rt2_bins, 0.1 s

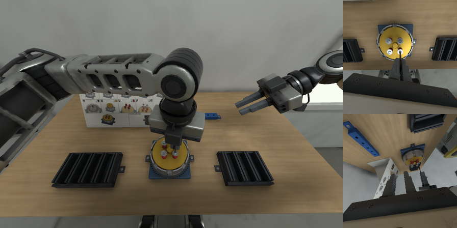R 390 -230 1051, 0 77 -64, -100 0 0, 22. L 276 -11 1018, 0 0 -100, -24 -97 0, 4. Base. Head 0 47. Camera 119 0 1311, 68 0 -73, 0 -100 0

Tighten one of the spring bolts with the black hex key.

0 128 128 128 128 128 128 203 129 129 128 128 128 86 254 128 128 128 128 128
